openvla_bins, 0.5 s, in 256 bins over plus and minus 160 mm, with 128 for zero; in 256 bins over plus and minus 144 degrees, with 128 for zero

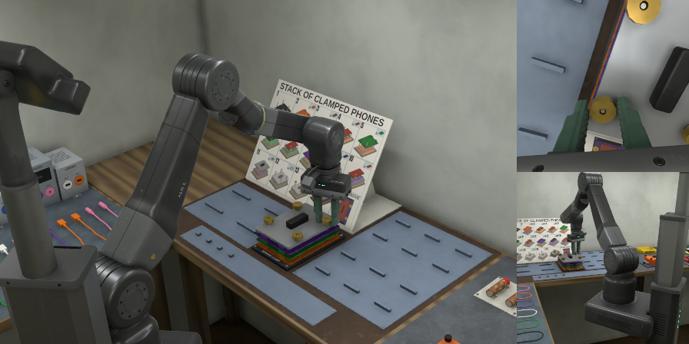R 165 113 1805, 6 88 48, -90 -16 42, 29. Camera 1038, -7 -88 -47

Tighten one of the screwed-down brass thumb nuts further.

128 128 128 127 109 117 77
